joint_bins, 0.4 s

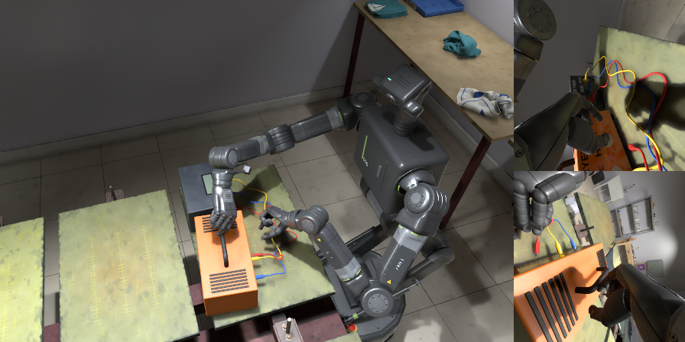R joints 77 1 -43 56 72 -74 -77, 629 77 177, 51 16 -84, -29 96 1, 17, tips 15 24 124, 14 69 125, 6 43 74, -10 40 66, -21 39 59. L joints 35 28 -36 124 41 -73 -45, 469 60 79, 68 3 -73, -5 100 0, 14, tips 15 -27 125, 15 -67 126, 6 -44 74, -10 -40 66, -21 -39 60. Torso joints 302. Base. Camera 712 876 1286, -17 -66 -73, -97 25 1

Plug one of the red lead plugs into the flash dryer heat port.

128 128 128 129 128 128 129 48 128 128 128 129 128 129 128 128 128 128 128 128 128 128 128 128 128 128 129 128 128 128 37 128 128 128 128 128 128 128 128 128 128 128 128 128 128 128 128 128 128 128
